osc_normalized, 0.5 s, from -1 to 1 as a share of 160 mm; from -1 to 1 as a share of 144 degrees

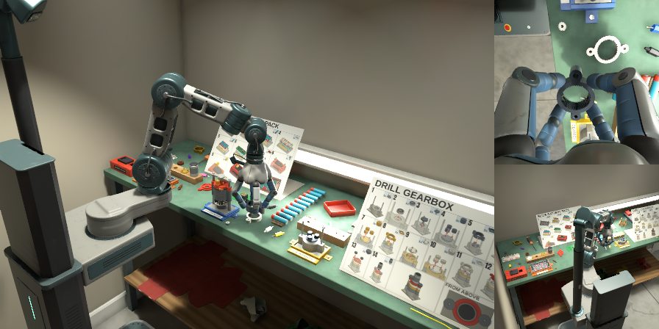R 418 -303 111, 1 0 -100, 69 -73 0, 50, tips 0 -35 157, 34 0 157, 0 34 157, -36 0 157. Base. Camera -521 -1018 791, 71 57 -41, 63 -78 1

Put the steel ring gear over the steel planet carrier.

[0.000, 0.000, 0.000, 0.000, 0.000, 0.000, 0.56, 0.000, 0.000, 0.000, 0.000, 0.000, 0.000, 0.000, 0.000, 0.000, 0.000, 0.000, 0.000, 0.482, 0.001, 0.004]
